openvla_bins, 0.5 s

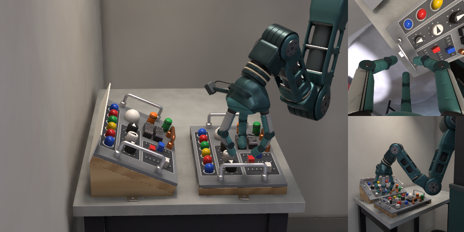R 154 69 1282, -4 93 36, 87 -15 47, 38, tips 0 -30 152, 23 13 152, -23 13 152. Base. Camera 1546, 1 -92 -40

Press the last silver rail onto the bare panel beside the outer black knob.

125 87 106 107 124 147 104 128 127 128 128 128 128 128 128 128 128 128 128
